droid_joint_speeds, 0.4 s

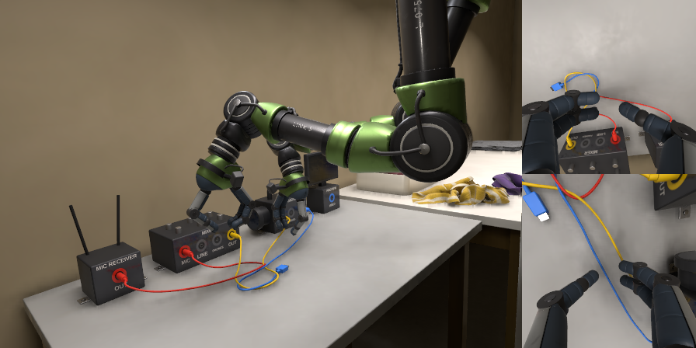R joints -30 15 74 25 -109 41, 468 48 63, 17 9 -98, 97 -17 15, 28, tips 0 -23 145, 12 22 146, -12 22 146. L joints 8 -12 119 -35 -86 -122, 403 330 151, 0 0 -100, 34 94 0, 24, tips 0 21 130, 12 -20 130, -12 -20 131. Torso joints 747. Base. Camera -133 780 385, 67 -72 -18, -74 -67 -7

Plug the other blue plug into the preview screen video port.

[0.02, 0.02, -0.04, 0.00, 0.01, -0.02, 0.77, 0.000, 0.000, 0.000, 0.000, 0.000, 0.000, 0.000, 0.000, 0.000, -0.02, 0.02, -0.03, -0.01, -0.01, 0.01, 0.81, 0.000, 0.000, 0.000, 0.000, 0.000, 0.000, 0.000, 0.000, 0.000, 0.000, -0.081, 0.009, 0.488]
